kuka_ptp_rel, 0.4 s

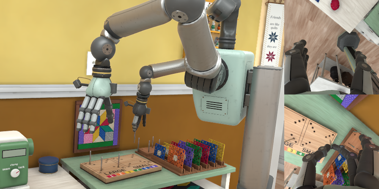R joints 93 51 -106 103 -73 -12 -135, 552 -301 188, 18 -7 -98, 11 -99 9, 1, tips 0 -11 145, 23 78 145, 0 8 146, -23 86 142. L joints 11 124 -8 130 -71 29 -141, 341 444 382, 0 0 -100, 0 -100 0, 126, tips 0 76 145, 23 -74 147, 0 -74 147, -23 -74 147. Torso joints 830. Base. Camera -209 1371 635, 40 -91 -14, -91 -41 8

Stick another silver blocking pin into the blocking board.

R: PTP_REL {A1 -2.15, A2 -14.20, A3 1.26, A4 -9.76, A5 0.67, A6 1.14, A7 -0.45}
R: GRIP(0.0)
L: PTP_REL {A1 0.04, A2 -0.10, A3 -0.13, A4 0.08, A5 0.03, A6 -0.16, A7 0.03}
SET_torso({t1 1.0})
